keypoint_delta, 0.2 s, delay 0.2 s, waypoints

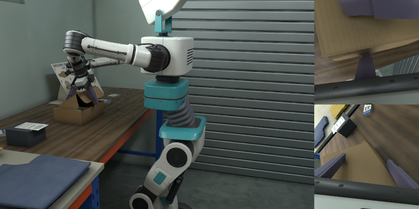R -481 377 1522, -19 67 -72, -47 58 66, 128. L -322 376 1474, 32 91 27, 15 -33 93, 0. Base. Camera 483, 1 25 97, 100 -3 0

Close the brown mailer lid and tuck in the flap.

R502503498498504503504500498 L494488500453508512451508512 B500500500
